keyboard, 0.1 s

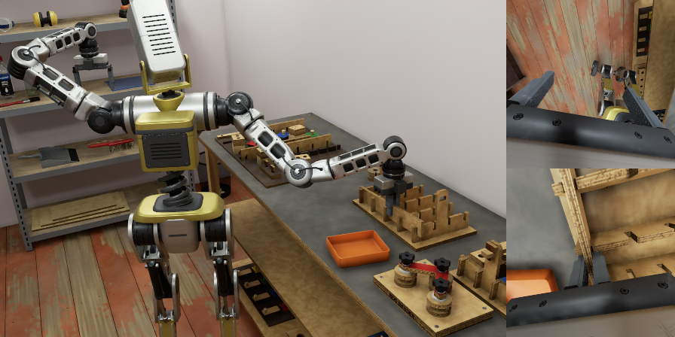R 386 810 1441, 1 100 -3, 92 0 38, 9. L -612 494 1920, 0 100 0, 100 0 0, 110. Base. Camera 1713, -2 41 91, 100 6 0

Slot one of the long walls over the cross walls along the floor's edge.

R> r3 z12
